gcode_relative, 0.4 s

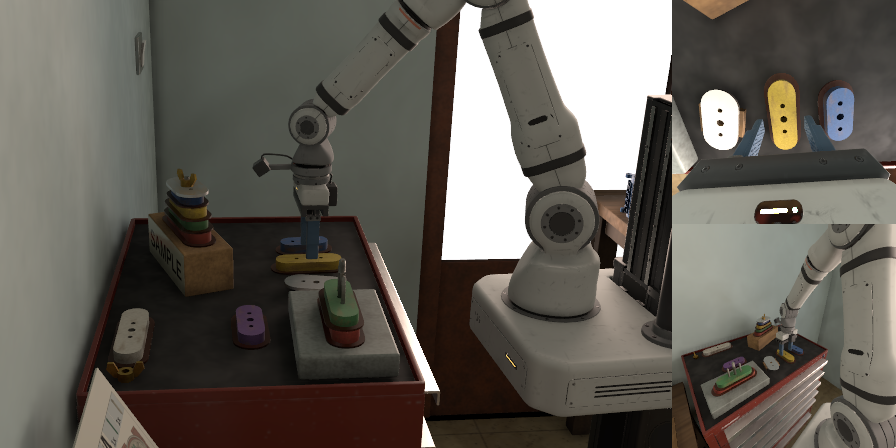R 450 -170 1004, 1 -1 -100, -2 -100 1, 58. Base. Camera 691 1250 1568, -19 -92 -34, -98 19 3

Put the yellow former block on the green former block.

G91 G1 X0.4 Y-0.5 Z-20.9
